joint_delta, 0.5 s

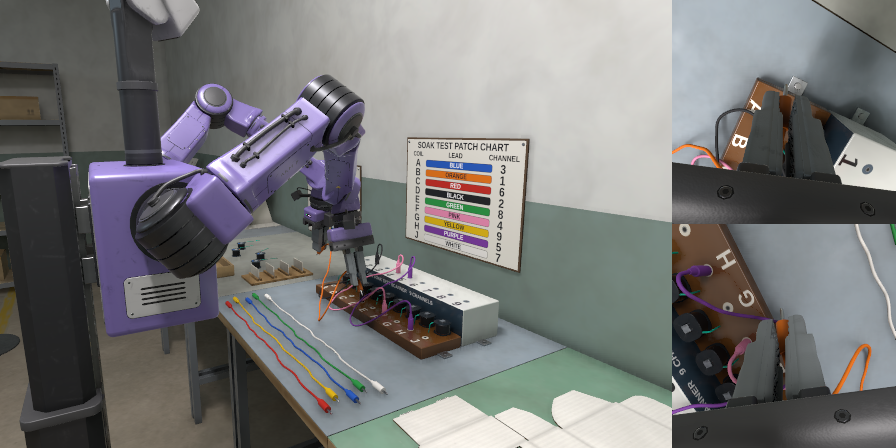R joints 128 -2 49 90 -30 -83 16, 477 -17 131, 6 -26 -96, -96 24 -13, 10. L joints 142 22 20 102 -36 -69 -13, 521 279 141, 4 26 -97, 94 31 12, 10. Torso joints 713. Base. Camera -32 -890 462, 45 87 -20, 89 -46 -1

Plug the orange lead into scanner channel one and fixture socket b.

R432463555389430704519490 L449611577350598540400490
